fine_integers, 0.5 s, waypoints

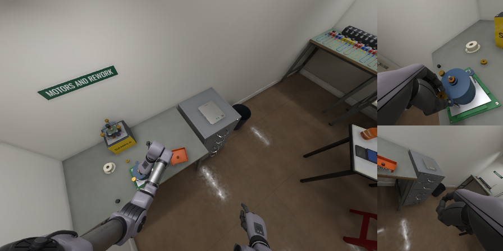R 231 -251 246, 0 -1 -100, 100 0 0, 0, tips 32 78 94, 26 110 121, 5 41 64, -11 37 59, -27 36 54. L 320 330 139, 0 0 -100, 86 -50 0, 17, tips 15 -32 125, 22 -63 125, 5 -64 126, -12 -43 56, -28 -40 51. Base. Camera 223 21 1019, 47 15 -87, 31 -95 0
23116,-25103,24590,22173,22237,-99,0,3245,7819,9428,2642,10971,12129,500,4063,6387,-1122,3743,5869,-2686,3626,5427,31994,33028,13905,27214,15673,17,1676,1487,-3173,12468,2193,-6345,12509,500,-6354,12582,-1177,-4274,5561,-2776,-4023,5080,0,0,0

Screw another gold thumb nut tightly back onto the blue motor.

23118,-25097,24591,22174,22237,-98,0,3241,7814,9425,2680,10981,12126,500,4013,6408,-1109,3790,5840,-2659,3633,5419,32186,32976,11843,27217,15662,7,134,1563,-4658,12009,2094,-5664,12314,500,-5455,12251,-1164,-4261,5573,-2741,-3976,5094,-2,-3,1
